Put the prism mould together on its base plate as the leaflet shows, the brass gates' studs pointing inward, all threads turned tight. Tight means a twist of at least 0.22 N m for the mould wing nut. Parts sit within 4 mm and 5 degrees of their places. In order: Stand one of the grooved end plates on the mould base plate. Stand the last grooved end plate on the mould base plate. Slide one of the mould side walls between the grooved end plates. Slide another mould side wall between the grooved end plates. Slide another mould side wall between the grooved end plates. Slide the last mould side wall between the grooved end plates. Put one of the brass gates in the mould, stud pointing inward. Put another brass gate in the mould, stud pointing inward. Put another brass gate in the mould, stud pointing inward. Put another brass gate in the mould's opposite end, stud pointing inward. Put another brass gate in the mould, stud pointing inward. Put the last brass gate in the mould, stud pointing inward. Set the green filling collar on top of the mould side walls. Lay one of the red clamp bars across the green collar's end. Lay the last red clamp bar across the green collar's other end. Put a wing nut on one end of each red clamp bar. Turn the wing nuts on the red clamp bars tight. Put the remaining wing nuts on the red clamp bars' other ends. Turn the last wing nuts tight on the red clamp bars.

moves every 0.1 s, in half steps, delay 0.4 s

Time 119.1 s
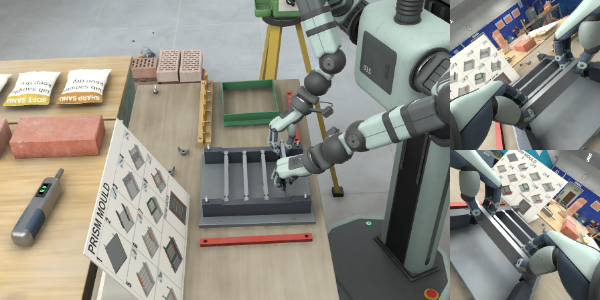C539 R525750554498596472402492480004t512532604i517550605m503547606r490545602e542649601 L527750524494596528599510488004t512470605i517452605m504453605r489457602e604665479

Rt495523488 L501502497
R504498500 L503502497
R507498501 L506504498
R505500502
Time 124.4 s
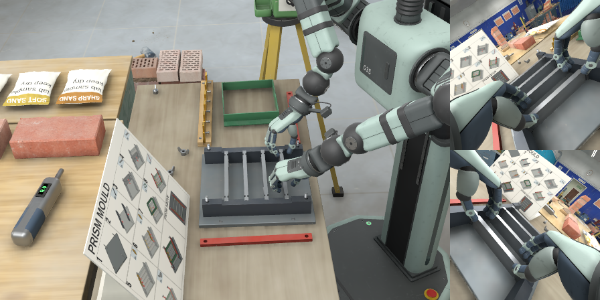C539 R525751554501597474402496480022t512523604i517557605m504556605r490557602e540650603 L527751524497595530599506489022t513478605i517443605m503444605r489443602e602665479

Rt500473500i496527499m501481468r501477473
Rt500474497i496523496m502488465r501482463
Rt500483497m501497477r501492469
Rm500499491r501500481
Rm500500496
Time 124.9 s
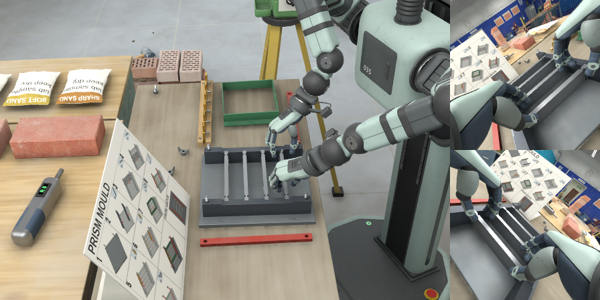C539 R525751554501597475402496480034t512511606i516571608m503544594r490546596e540650603 L527751525497595530599507489022t513478605i517443605m503444605r489443602e602665479

Rr500500496
R496492506t500503501i500497500 L501488502
R488474513503502501500t500507501i500494500 L501468502
R468466528504504500500t500510501i500492500r500500499 L504444498e529480501
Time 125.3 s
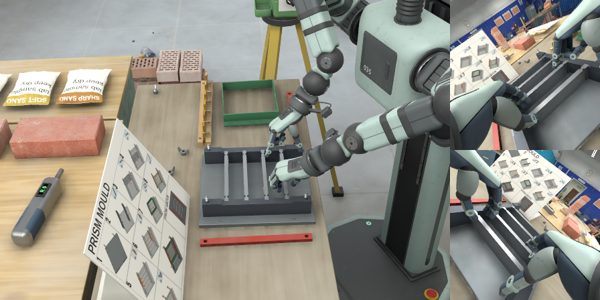C539 R525751554501597475402496480058t512490603i513585605m505536565r492534559e540650603 L527751524497595530599507489022t513478605i517443605m503444605r489443602e602665479

R440478548509508501500t500511500i500492499 L509426485498498501500
R418492564511510500500t500511500i500492499 L516422465493492499500
R411498569513510499500t500511500i500491500 L526442442486486497500
R410498569513510501500t500511500i500490500 L534464424483484496500
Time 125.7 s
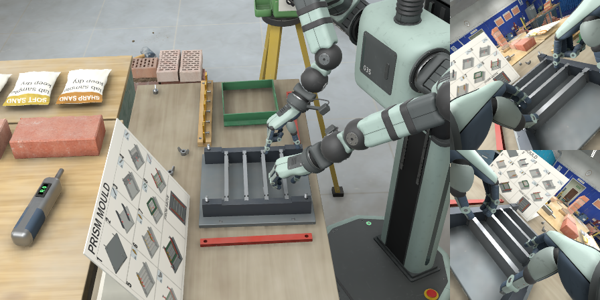C539 R523748556500597476402496481051t513494604i513579606m505537563r492534556e540648605 L527747524497595530599506489022t513478605i517443605m503444605r489443602e604663480

R409498568513512501500t500511500i500489500 L540482412483482496500
R411498567513512499500t500509500i500489500 L542494407483482496500
R411498569513510499500t500509500i500495500e473516550 L542500407481482495500
R411498569513510499500t500508500i500495500e477518544 L540500412480482493500
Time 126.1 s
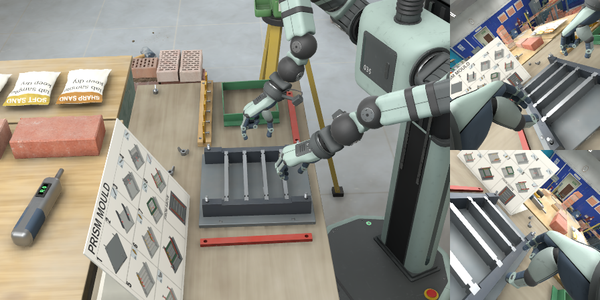C539 R506746569499599484401497487033t512508605i513569605m505537563r492534555e533646618 L531734514496597523600505496022t513478605i517443605m503444605r489443602e615657481

R413498568513510499500t500504499i500493499m500500499e481518532 L536498418482482492500
R425500559511510500500t500499500i500499500m500500499e484516519 L533498428484484493500
R446506543509508501500t500501500i499500500m500500501e484518509 L526498442490488496500
R469510525t501507498i501494498m500500499r500500499e487516501 L519498462492492497500
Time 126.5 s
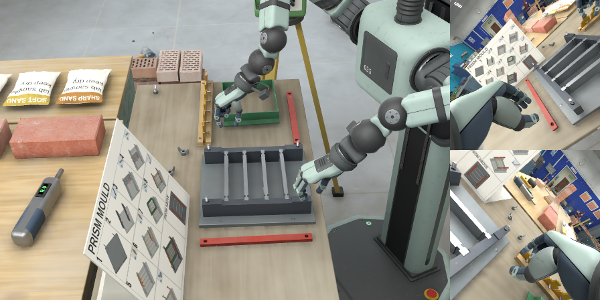C539 R487746584499600494400499495016t513519605i513558605m505536563r492534555e528648630 L539733494496599511600503509022t513478605i517443605m503444605r489443602e628658480

R487506512t500501500i499500500m500500501r500500501 L510498483
R498502505500500500500t500500501i500501500r500500501
Rm500500501
hold
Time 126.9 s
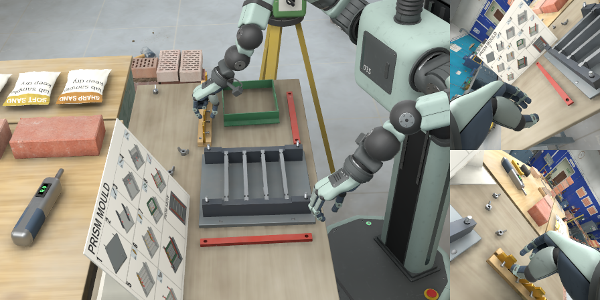C539 R473748595500600501400500501012t513522604i513556605m505536562r492534555e524651635 L545733480499600501598500519022t513478605i517443605m503444605r489443602e634658480

R503498501r500500499
Rt500500499
R502498499 L501498502
hold
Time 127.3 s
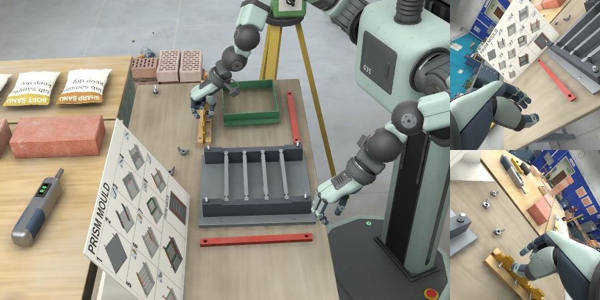C539 R472748595500600501400500501011t513523605i513555605m505536563r492534556e524652635 L546733478500600500598500519022t513478605i517443605m503444605r489443602e635658480

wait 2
R501516502502502499500
R501534502 L501498502
R501540502
R501534502
